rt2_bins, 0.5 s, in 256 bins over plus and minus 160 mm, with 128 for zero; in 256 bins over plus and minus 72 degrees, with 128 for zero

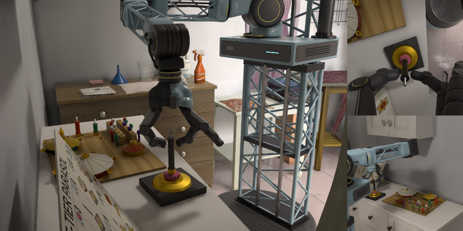R 693 221 932, 0 0 -100, -86 51 0, 25, tips 0 -25 158, 30 122 159, 0 23 160, -30 125 157. Base. Camera 1204 899 1283, -58 -76 -30, -79 61 -2

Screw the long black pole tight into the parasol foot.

0 128 127 128 128 128 204 214 128 128 128 128 128 128 128 128 128 128 128 128 128 128 128
